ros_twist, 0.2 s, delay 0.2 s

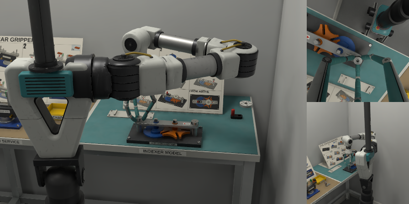R 323 -230 75, 0 0 -100, 25 97 0, 22, tips 0 -17 199, 15 9 199, -15 8 199. Base. Camera -999 -286 766, 90 0 -43, -1 -100 -2

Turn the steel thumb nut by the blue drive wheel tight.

twist: {linear: {x: 0.005, y: -0.002, z: -0.004}, angular: {x: 0.01, y: 0.00, z: 2.22}}
gripper: {position: 0.024}
thumb: {thumb_x: 0.000, thumb_y: -0.016, thumb_z: 0.005}
index: {index_x: 0.019, index_y: 0.006, index_z: 0.005}
middle: {middle_x: -0.015, middle_y: 0.012, middle_z: 0.007}
cmd_vel: {linear: {x: 0.000, y: 0.000}, angular: {z: 0.00}}
